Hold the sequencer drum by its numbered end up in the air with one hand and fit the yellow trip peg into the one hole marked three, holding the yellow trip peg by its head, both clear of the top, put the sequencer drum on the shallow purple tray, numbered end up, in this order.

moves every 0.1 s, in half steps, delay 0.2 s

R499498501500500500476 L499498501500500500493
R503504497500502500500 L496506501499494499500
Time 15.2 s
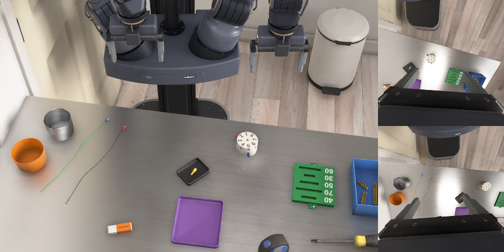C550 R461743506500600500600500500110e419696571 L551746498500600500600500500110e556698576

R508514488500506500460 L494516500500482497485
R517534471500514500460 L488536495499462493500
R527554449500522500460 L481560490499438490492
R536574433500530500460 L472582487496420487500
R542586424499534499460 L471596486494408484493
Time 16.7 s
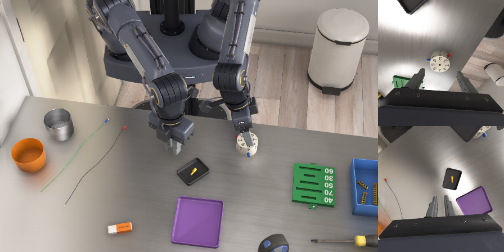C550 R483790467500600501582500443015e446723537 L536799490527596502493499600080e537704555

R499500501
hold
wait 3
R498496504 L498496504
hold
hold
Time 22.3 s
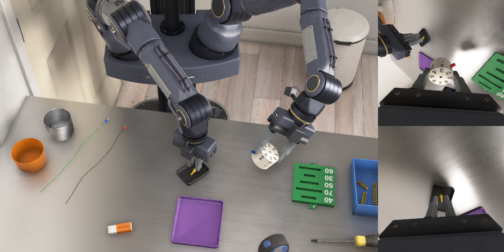C550 R498812469499600500584500445015e456733533 L545786460446580473583556500059e575722553

hold
hold
hold
R497498503500500500485
hold
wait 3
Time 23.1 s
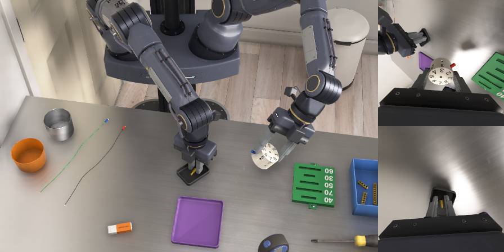C550 R498815470500600500584500445015e456734532 L545786460446580473583556500059e575722553

hold
R499494501
R499486501
R500470503499498499500
R500450506497496497500
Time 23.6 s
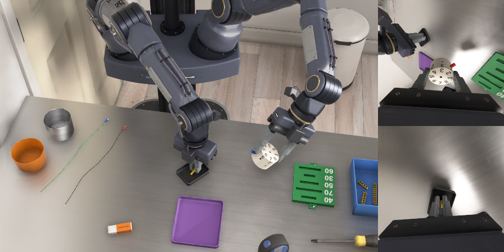C550 R498814470500600501584500445007e456734532 L545786460446580473583556500059e575722553

R502438509499490490500
R508432512500482482500
R511432515498476467500
R515432516496472453500
R515440516493470444500 L486496502
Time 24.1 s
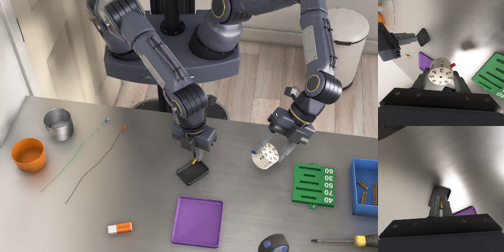C550 R500801471509600500588492453007e452727535 L545786460446580473583556500059e575722553

R517454517489470440500 L464498502
R519470518485470438500 L432498502
R517482519482472438500 L399496501
R515488516482476444500e400536482 L379496503
R512488513480480448500 L372496504
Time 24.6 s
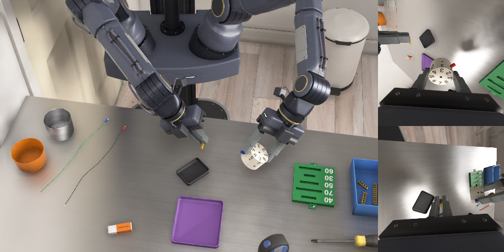C550 R505789475556583500581445480007e429720537 L535786460446580473583556500059e573721552

R508490512484486458500 L389496502
R505494509490492471500 L416496502
R504496507494494484500 L452498503
hold
hold
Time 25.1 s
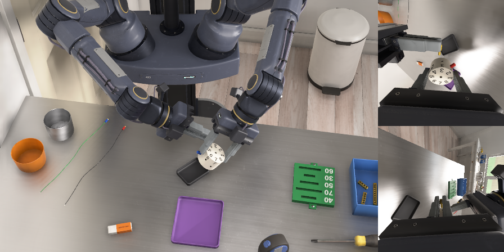C550 R507787478582557500557418499007e409729533 L508786460446580473583556500059e563717548

hold
L499496501
hold
hold
R501500501
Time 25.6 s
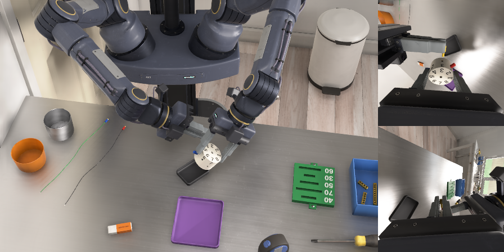C550 R507787478583556500556417500007e407730533 L507786460446580473583556500059e562717548

L500498503
hold
hold
R496498498504494499500
R489500494510490499500
R489500488507492499500
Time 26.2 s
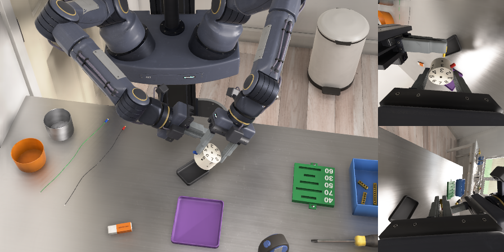C550 R508787478583556500556417500007e407730532 L507786460446580473583556500059e562717548

R493500490
R498500491
R499498493
R499498496
R499498496
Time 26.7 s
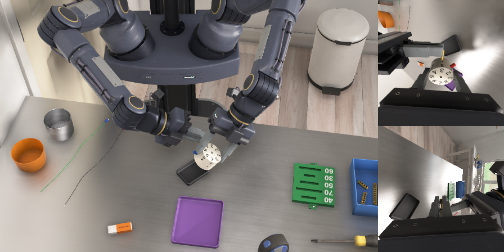C550 R506788475583555507556417499007e409734530 L507786460446580473583556500059e562717548

R499500496
R499500496499500501500
hold
R499498499
R499498499
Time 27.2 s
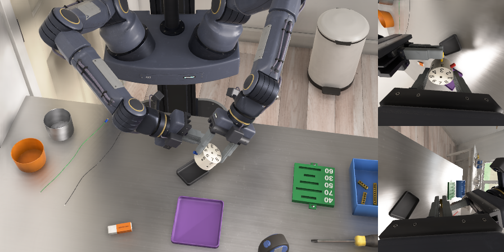C550 R506788474583556507556417500007e410734529 L507786460446580472583556500059e562717548

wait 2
R499498501
R500498503
hold
R501498501
R503498500
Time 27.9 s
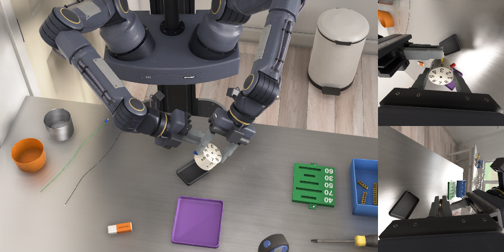C550 R506788474583556507556417500007e410734529 L507786460446580472583556500059e562717548

hold
R499500499
hold
R496498498
R496498498
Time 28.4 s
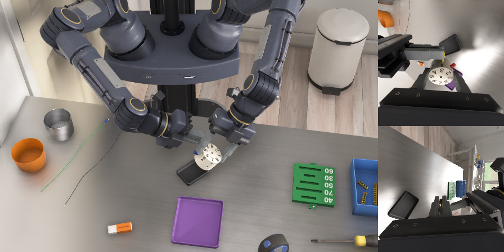C550 R507788474583556507556417500007e410734529 L507786460446580472583556500059e562717548

hold
hold
R494500500
R491500502
hold
R493498501
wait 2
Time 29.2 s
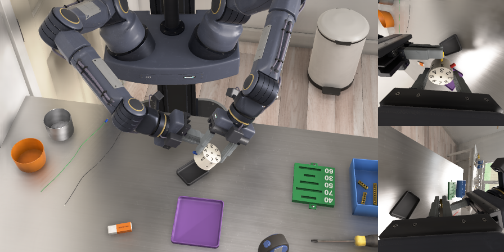C550 R506788474583556507556417500007e410734529 L507786460446580472583556500059e562717548

R499498499
R500498497
R502498496
hold
L498498507500502500500
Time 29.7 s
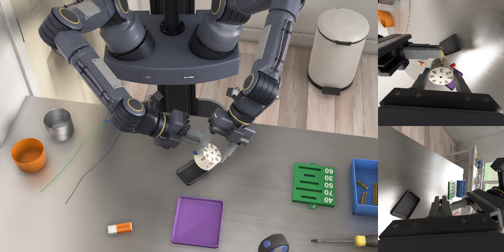C550 R505788474583556507556417500007e410734529 L507786460446580472583556500059e562717548

hold
hold
hold
R503498500
R505496503
R505496503
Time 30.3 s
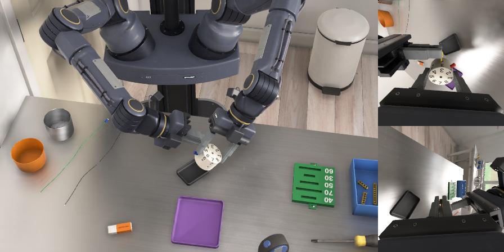C550 R506788474583556507556417500007e410735529 L507786459446579472583556500059e562717548

R504496502
R503498500
R503498500
R501498499
R497498497
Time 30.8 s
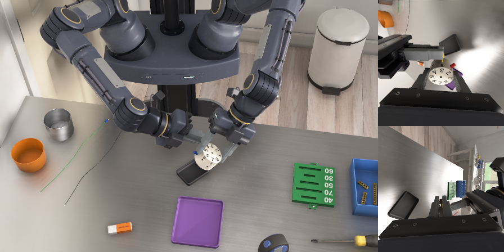C550 R507787474583556507556417500007e410734529 L507786460446580472583556500059e562717548

hold
hold
R497500497
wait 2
R496500501
R496500504
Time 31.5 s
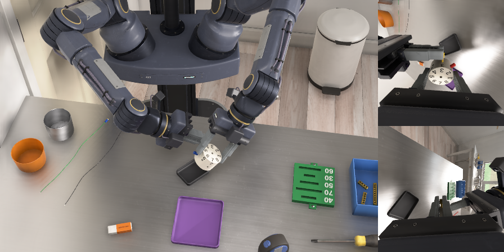C550 R507788474583556507556417500007e411735529 L507786460446579472583556500059e562717548

R494500503
hold
R497500500
R497502500
R496502498
hold
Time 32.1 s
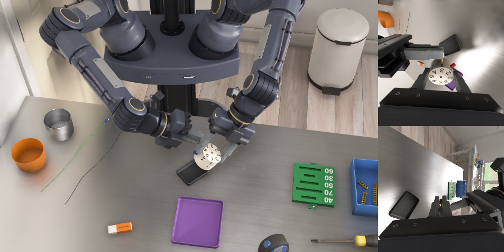C550 R506788474583556507556417500007e410734529 L507786460446580472583556500059e562717548

hold
R499498499
hold
hold
L500498503
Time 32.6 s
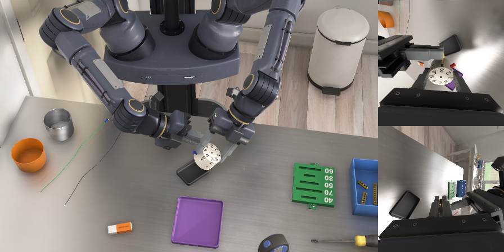C550 R506788473583556507556417500007e410735529 L507786460446580472583556500059e562717548

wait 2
R499498496
R498498491
R499498487497502500500
R498498483494502500500
R497498481
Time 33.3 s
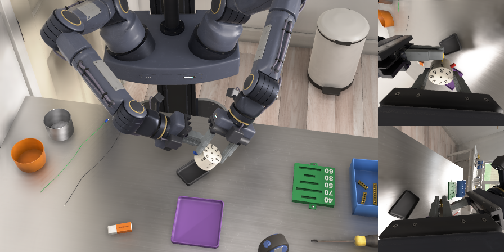C550 R506788473583556507556417500007e411735529 L507786459446579471583556500059e562717548

R497498481
R495498483497506500500
R497498484494508500500
hold
R495496486494504500500
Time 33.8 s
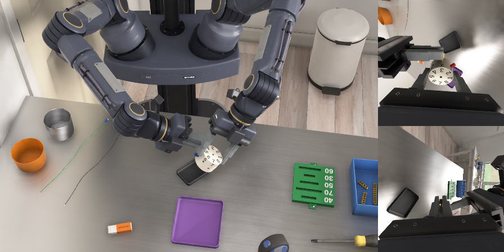C550 R506788471583556508556417502007e412736528 L508786458447579470583556500059e562717548

R495496486497504500500
R496496487500506500500
R496496493501506499500
R497496497503506500500
R496496501
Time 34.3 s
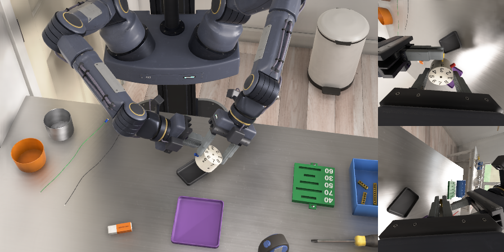C550 R506788471583556508556417502007e412736528 L508786458447579470583556500059e562717548

R497494503500504500500
hold
R499496499500502500500
hold
hold
R499498501492506500500
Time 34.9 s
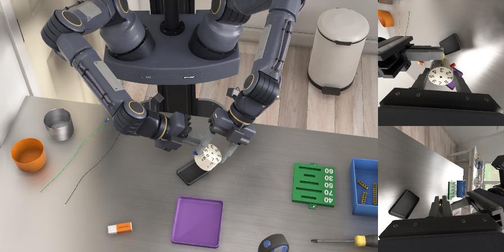C550 R506788473583556508556417500007e411736528 L507786459446579472583556500059e562717548

R500500506483510499500
R498500504483510499500
hold
R499498499
R500498497503500500500
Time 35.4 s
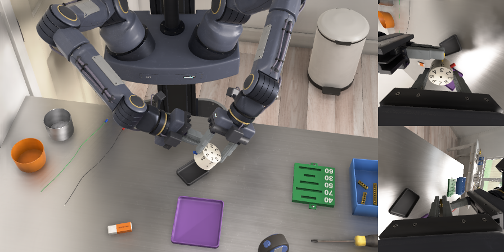C550 R506789473583556499556417504007e408733530 L507786460446580472583556500059e562717548

R500498494500500500500
R499498493
hold
hold
hold
